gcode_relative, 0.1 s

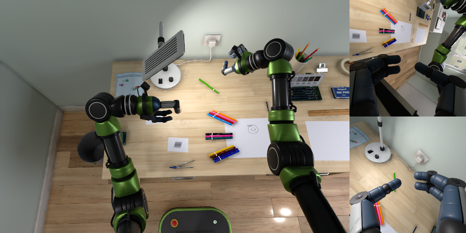R 847 -118 326, 69 31 -66, 66 -65 39, 24, tips 0 -21 129, 12 20 131, -12 20 131. L 563 112 418, 3 -77 -64, 1 -64 77, 26, tips 0 22 129, 12 -21 130, -12 -21 130. Camera 296 117 1076, 36 0 -93, -3 -100 -1

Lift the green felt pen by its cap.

T1 G91 G1 X0.2 Y0.0 Z-8.6 A0.0 B0.0 C0.0 S24.2
T2 G91 G1 X0.1 Y0.1 Z-8.4 A0.0 B0.0 C0.0 S26.1
